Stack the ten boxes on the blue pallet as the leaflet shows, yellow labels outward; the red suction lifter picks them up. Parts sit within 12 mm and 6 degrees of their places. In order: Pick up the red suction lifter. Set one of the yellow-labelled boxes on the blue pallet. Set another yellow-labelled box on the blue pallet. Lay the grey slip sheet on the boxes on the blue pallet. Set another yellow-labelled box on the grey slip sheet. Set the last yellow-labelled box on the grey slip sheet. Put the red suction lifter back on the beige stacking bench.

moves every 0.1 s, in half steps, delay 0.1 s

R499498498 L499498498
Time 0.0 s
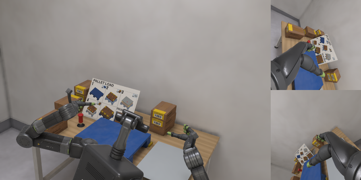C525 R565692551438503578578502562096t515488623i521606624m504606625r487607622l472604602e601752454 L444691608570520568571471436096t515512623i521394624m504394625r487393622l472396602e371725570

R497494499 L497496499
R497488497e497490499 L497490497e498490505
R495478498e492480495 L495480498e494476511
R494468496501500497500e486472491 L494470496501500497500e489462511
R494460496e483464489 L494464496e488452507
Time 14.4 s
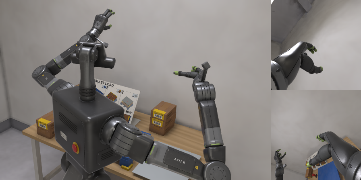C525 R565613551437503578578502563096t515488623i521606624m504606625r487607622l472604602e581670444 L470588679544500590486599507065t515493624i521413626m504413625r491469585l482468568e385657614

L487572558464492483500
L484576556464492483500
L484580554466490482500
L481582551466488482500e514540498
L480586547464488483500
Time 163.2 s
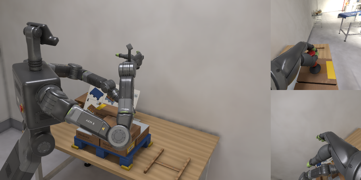C525 R499614603451503587587502549096t515488623i521606624m504606625r487607622l472604602e495671496 L498708608510583445402519510000t521442615i524434623m506428624r491471582l482468568e407673687

L448478601499470494500e406500554
L448484606499468494500e401502548
L448486606499466494500e398502541
L449486605502466495500
L449484603502468495500
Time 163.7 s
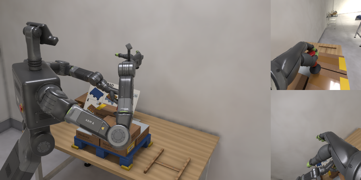C525 R499614603451503587587502549096t515488623i521606624m504606625r487607622l472604602e495671496 L486704634529582451404524483000t521442615i524434623m506428624r491471582l482468568e382673698

L449484603501468493500
L449486603501468493500
L449486603502468495500
L449486603504466494500
L449486603504466494500
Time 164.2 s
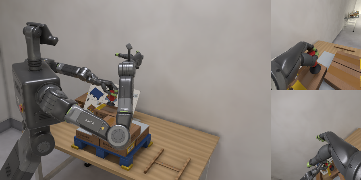C525 R499614603451503587587502549096t515488623i521606624m504606625r487607622l472604602e495671496 L473700661546581463415530457000t521442615i524434623m506428624r491471582l482468568e357670700

L450486602504466494500e420464499
L450484602505468496500
L450484601505468496500
L450484601505466496500
L451486600505466496500
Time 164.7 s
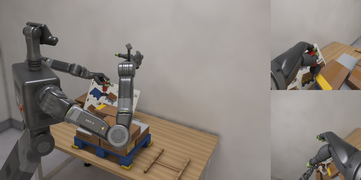C525 R498613603451503587587502549096t515488623i521606624m504606625r487607622l472604602e495671496 L460697687558579481432535436000t521442615i524434623m506428624r491471582l482468568e338661698

L454486601505466496500
L454486601505466496500
L453486603506466495500
L453486603507466497500
L454486601507466497500
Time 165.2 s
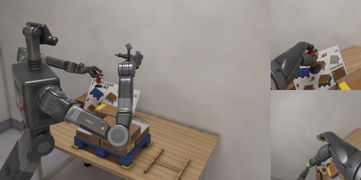C525 R498613603451503587587502549096t515488623i521606624m504606625r487607622l472604602e495671496 L447694713563577503455540420000t521442615i524434623m506428624r491471582l482468568e328652695

L454484601507466497500
L454486601506466499500
L456486600506466499500
L457486602508466498500
L457486602508466498500
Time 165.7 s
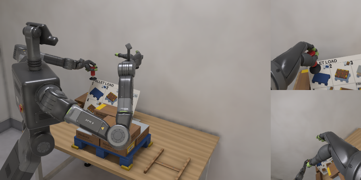C525 R498613603451503587587502549096t515488623i521606624m504606625r487607622l472604602e495671496 L435691740561575526480546413000t521442615i524434623m506428624r491471582l482468568e325649693

L457490602506466499500
L459500601506466499500
L459516598507468501500
L465546582507472501500
L474574563506478499500
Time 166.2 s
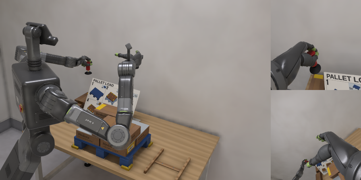C525 R498613604451503587587502549096t515488623i521606624m504606625r487607622l472604602e495671496 L423694765551573545504550414000t521442615i524434623m506428624r491471582l482468568e328653695

L482598542504484500500
L488608526503490501500e535546508
L491610518503492501500
L492610517502494499500
L490614516503494501500
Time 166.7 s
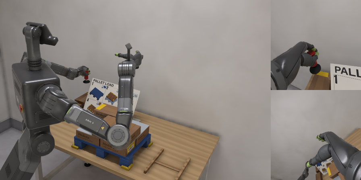C525 R498613604451503587587502549096t515488623i521606624m504606625r487607622l472604602e495671496 L419721774546572551512552416000t521442615i524434623m506428624r491471582l482468568e337665697

L489608514503494501500
L492592510500494500500
L495570509500496500500
L497536503
hold
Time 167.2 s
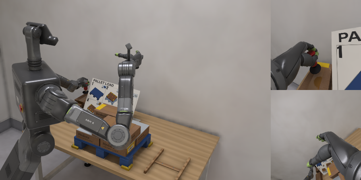C525 R498614604451503587587502549096t515488623i521606624m504606625r487607622l472604602e495671496 L418742777544572553515553416000t521442615i524434623m506428624r491471582l482468568e345679695

hold
hold
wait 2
L504496498500498500500
L503494497
hold
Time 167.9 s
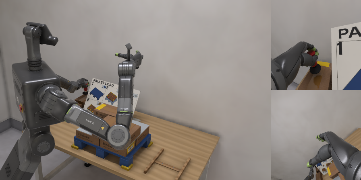C525 R498614604451503587587502549096t515488623i521606624m504606625r487607622l472604602e495671496 L418742777544572554516553416000t521442615i524434623m506428624r491471582l482468568e345679695

hold
hold
L504512498498502501500e512504501
L507528501e522516499
L509536500498502501500e524522495
